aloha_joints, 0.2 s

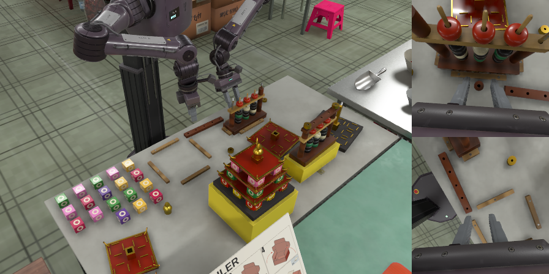R joints 112 72 -126 130 -69 -5 -84, 358 -267 962, 6 7 -100, 75 -66 0, 31. L joints 84 14 -116 110 -54 -43 -23, 419 -28 883, 47 -17 -87, -35 -94 0, 38. Torso joints 793. Base. Camera 933 -1152 1812, -37 64 -67, 86 50 0
[1.465, 0.253, -2.020, 1.914, -0.951, -0.747, -0.400, 0.34, 1.963, 1.254, -2.202, 2.267, -1.208, -0.082, -1.459, 0.28, 0.793, 0.000, 0.000, 0.000]

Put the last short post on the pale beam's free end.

[1.466, 0.253, -2.020, 1.914, -0.950, -0.747, -0.401, 0.34, 1.935, 1.290, -2.242, 2.250, -1.216, -0.117, -1.663, 0.28, 0.793, 0.000, 0.000, 0.000]
